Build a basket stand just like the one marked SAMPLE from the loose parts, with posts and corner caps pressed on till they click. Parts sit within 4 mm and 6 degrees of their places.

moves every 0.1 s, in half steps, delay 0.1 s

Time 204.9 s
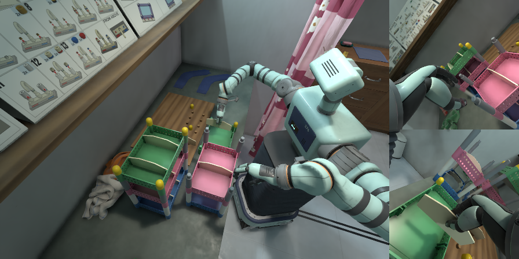C549 R543704440496600493469493405000t513532604i520544606m505544605e595660521 L543637318472596508590529467038t512486604i520435605m506435605e637616267

R515520501
R504518500
R502510501
hold
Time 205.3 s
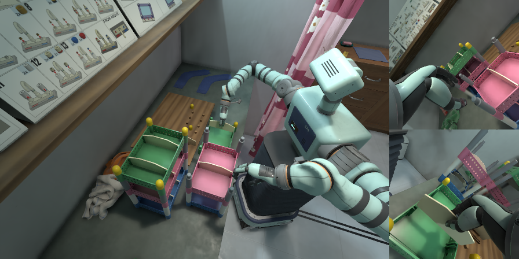C549 R546708441497600493469493405000t513532604i520544606m505544605e598660523 L543637318472596508590529467038t512486604i520435605m506435605e637616267

hold
hold
hold
hold
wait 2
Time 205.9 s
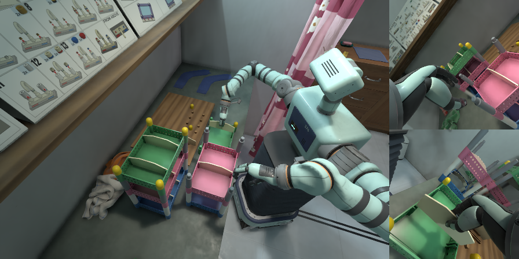C549 R546708441497600493469493405000t513532604i520544606m505544605e598661523 L543637318472596508590529467038t512486604i520435605m506435605e637616267

R503504499499498497500
R503510499
R500510500
R502510501t500510497i499494498m500496499
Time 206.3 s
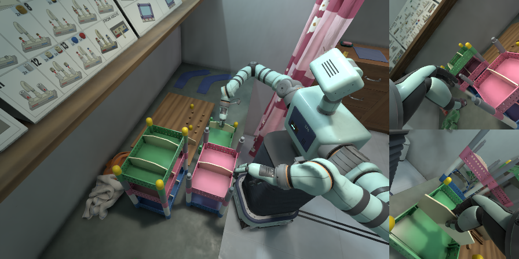C549 R546710440499600493470493405000t513532604i520544606m505544605e598662522 L543637318472596508590529467038t512486604i520435605m506435605e637616267

R503512499
R503512499
R502508501
R502504501
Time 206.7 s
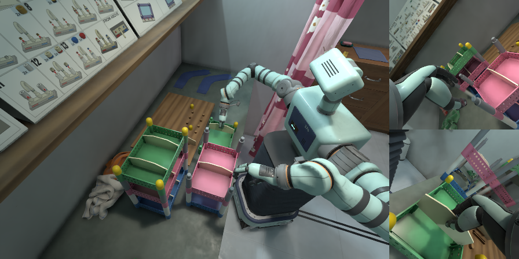C549 R546713440499600493470493405000t512532605i520544606m505544606e598664522 L543637318472596508590529467038t512486604i520435605m506435605e637616267

hold
hold
hold
R502512501
R503528499
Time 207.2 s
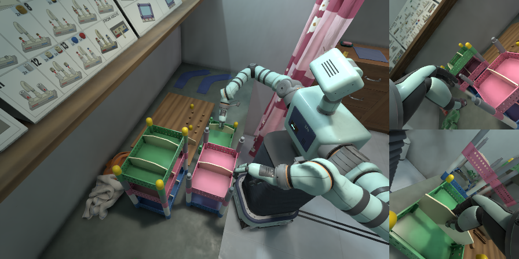C549 R546714440499600493470493405000t512532605i520544606m505544606e598665522 L543637318472596508590529467038t512486604i520435605m506435605e637616267

R503532499
R503528499
R502520501
R502510501
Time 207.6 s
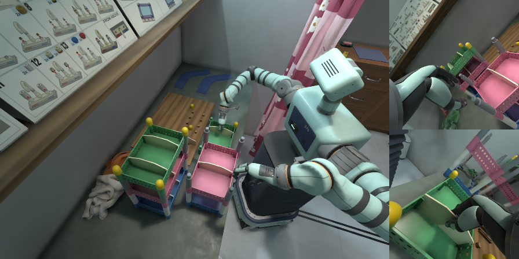C549 R546721440499600493470493405000t512532605i520544606m505544606e599669521 L543637318472596508590529467038t512486604i520435605m506435605e637616267

hold
hold
hold
Rt501508497i499496498m500497498
R503498499t500503499i500499499m500499499
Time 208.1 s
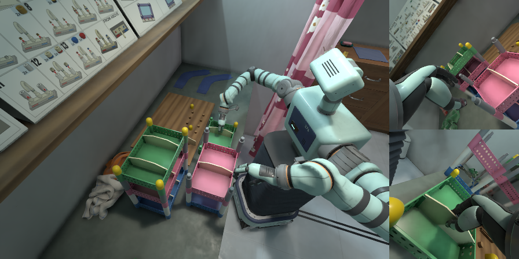C549 R546722440499600493470493405000t512532605i520544606m505544606e599670521 L543637318472596508590529467038t512486604i520435605m506435605e637616267

Rt500499500i500501500m500501500
Rt500499500i500501500m500501500
Rt500498500i500502500m500502500
Rt500498500i500503500m500503500
Rt500494500i499507500m500507500
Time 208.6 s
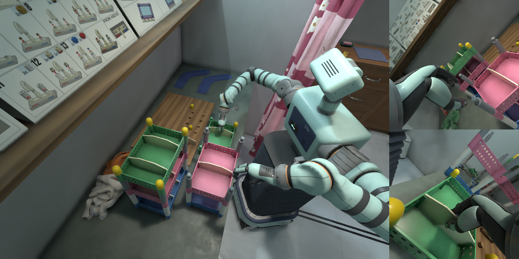C549 R546722440499600493470493405003t512530605i520545606m505546606e599670521 L543637318472596508590529467038t512486604i520435605m506435605e637616267

Rt500492500i500509500m500509500
Rt500495500m500507500
R502494501t501498500
R502482501i500501500
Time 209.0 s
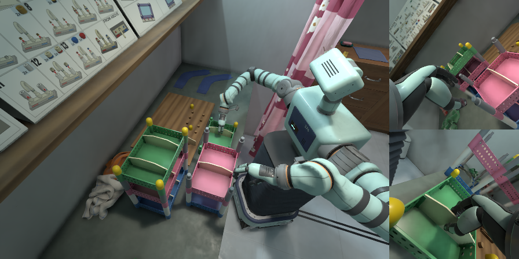C549 R546722440499600493470493405018t512523605i520553606m505554606e599670521 L543637318472596508590529467038t512486604i520435605m506435605e637616267

R500464500
R490440497
R477426492501500503500
R449444482502500505500
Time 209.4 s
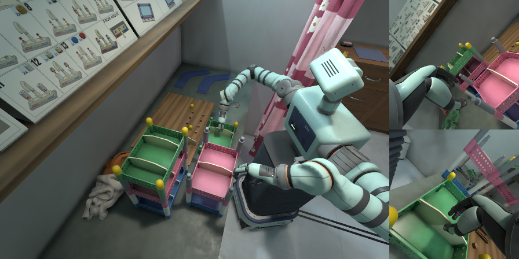C549 R545715440499600493470493405019t513523605i520555606m505555606e598665521 L543637318472596508590529467038t512486604i520435605m506435605e637616267

R421474474503500511500
R408494469502500513500
R405500470504500514500
R405502470504502514500
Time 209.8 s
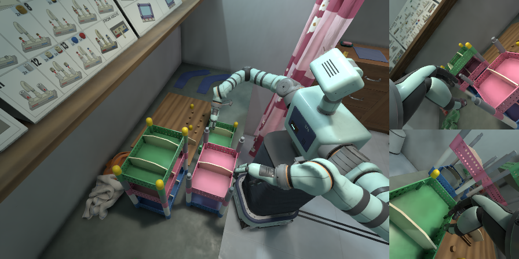C549 R529708435492600495471493405019t513523605i520555606m505555606e586668514 L543637318472596508590529467038t512486604i520435605m506435605e637616267

R408502469503502515500
R408502469505502516500
R407502471505502516500
R413504472503502515500
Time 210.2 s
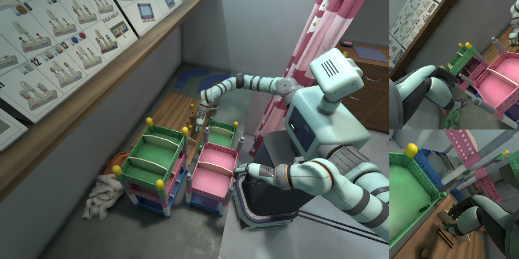C549 R507708428483599498471493405019t513523605i520555606m505555606e573672501 L543637318472596508590529467038t512486604i520435605m506435605e637616267

R423504475502502513500
R448506483503502511500
R472508492
R489508499
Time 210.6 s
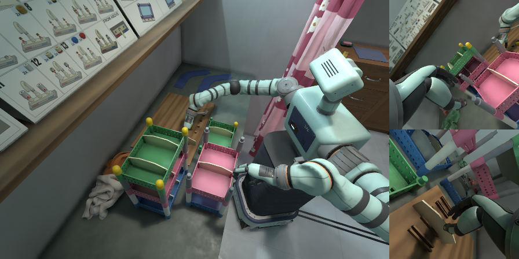C549 R490710423475597500471493405019t513523605i520555606m505555606e565674488 L543637317472596508590529467038t512486604i520435605m506435605e637616267

R497506501
hold
hold
hold
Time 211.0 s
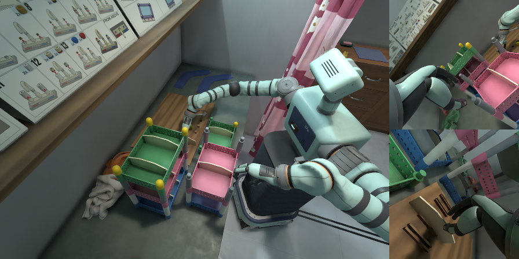C549 R489711423474597501470493405019t513523605i520555606m505555606e565675486 L543637318472596508590529467038t512486604i520435605m506435605e637616267

R504506502501500503500
R504516505
R503528504
R502536501t500504500i500496500m500496500
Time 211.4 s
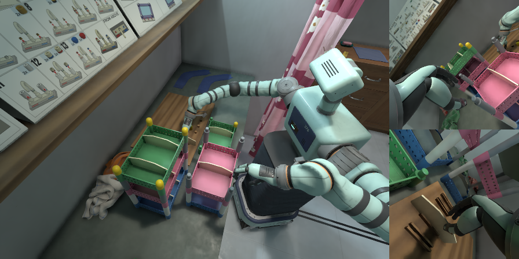C549 R489714423473596501470493405019t513523605i520555606m505555606e565676487 L543637318472596508590529467038t512486604i520435605m506435605e637616267

R503530499t500506500i500494500m500494500
R502520501t500506500i500494500
Rt500506500i500493500m500494500
R504500502t500506500i500493500m500494500
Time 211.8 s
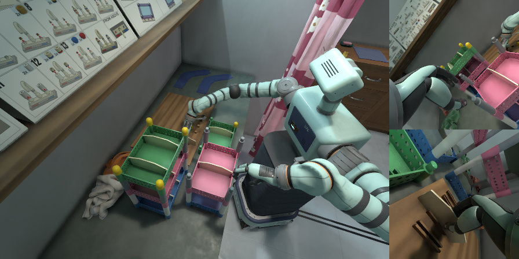C549 R489721423473596501470493405009t513528605i520550606m505550606e566679485 L543637318472596508590529467038t512486604i520435605m506435605e637616267

Rt500506499i500493499m500494499
Rt500506499i500496499m500495499
Rt500505498i499496498m500498498
Rt501509497i498495498m500497498
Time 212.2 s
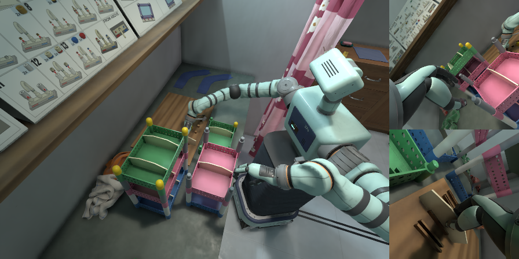C549 R489721423473596501470493405001t513531605i521545606m506545606e566680485 L543637318472596508590529467038t512486604i520435605m506435605e637616267

R502494501t501511496i498494498m499496498
R502478501
R506460501i498493498
R524438497
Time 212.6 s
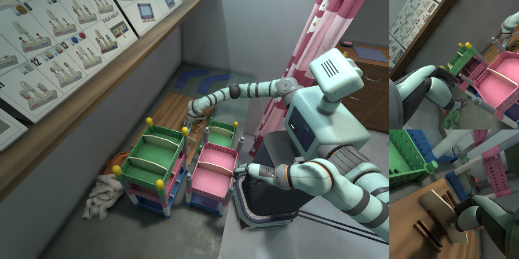C549 R489719423473596501470493405000t513533605i521545606m505545605e566679486 L543637318472596508590529467038t512486604i520435605m506435605e637616267

R548424492
R575440488
R597464484
R607476482498498499500
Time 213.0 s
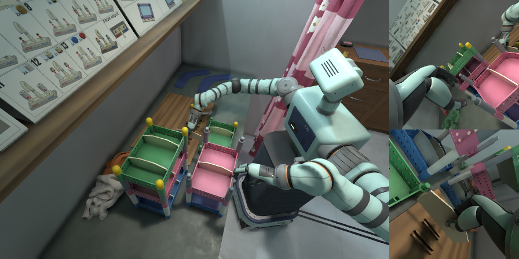C549 R498706421472596501470493405000t513532605i520544606m505545606e568673493 L543637318472596508590529467038t512486604i520435605m506435605e637616267

R609478483
R609478483
R607482482
R597500484
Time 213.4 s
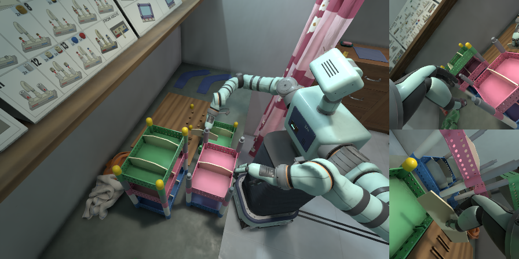C549 R522701417472596501471492405000t513532605i520544606m505545606e574671503 L543637318472596508590529467038t512486604i520435605m506435605e637616267

R577518487501498498500
R545528492
R515532497
R503524499
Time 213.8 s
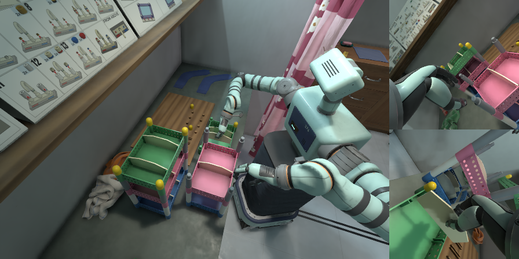C549 R538705414472596501471493404000t513532605i520544606m505545606e578673506 L543637318472596508590529467038t512486604i520435605m506435605e637616267

R502512501
hold
hold
hold
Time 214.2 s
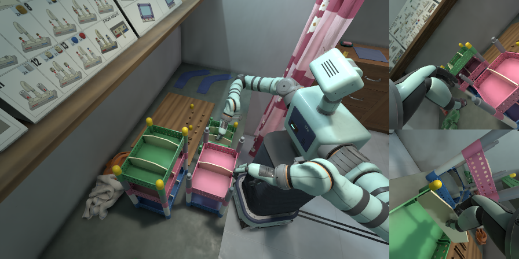C549 R538709414473596501471493404000t513532605i520544606m505545606e579675505 L543637318472596508590529467038t512486604i520435605m506435605e637616267

hold
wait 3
R502500501498502499500
R501502503496502498500
R501502503494504499500
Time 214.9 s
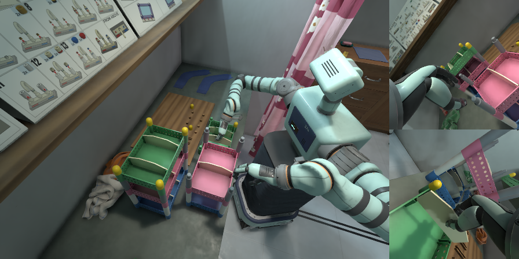C549 R538709414473596500471492405000t513532605i520544606m505545606e579675505 L543637318472596508590529467038t512486604i520435605m506435605e637616267

R501502503494504499500
R502502501
R502502501498502499500
R502504501e505514496
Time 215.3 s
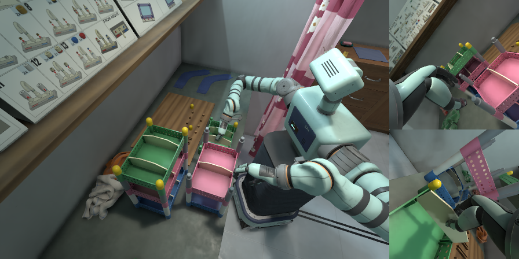C549 R538710414474597498469489406000t513532605i520544606m505545606e581677506 L543637318472596508590529467038t512486604i520435605m506435605e637616267

R502508501
R502512501
R502512501
R502508501
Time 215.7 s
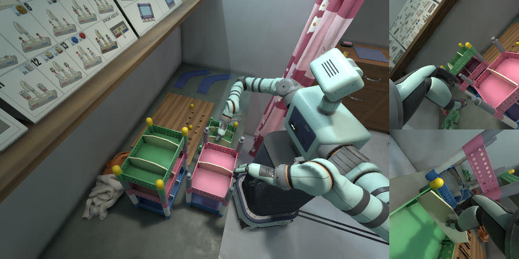C549 R538713415474597497468489406000t513532605i520544606m505545606e582679506 L543637318472596508590529467038t512486604i520435605m506435605e637616267

R502506501
hold
hold
hold
R502512501
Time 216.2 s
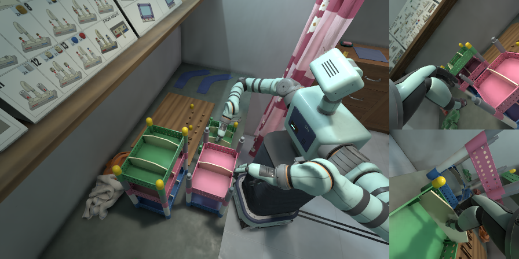C549 R538714415474597497468489406000t513532605i520544606m505545606e582680506 L543637318472596508590529467038t512486604i520435605m506435605e637616267

R502526501
R502530501
R502528501
R502520501
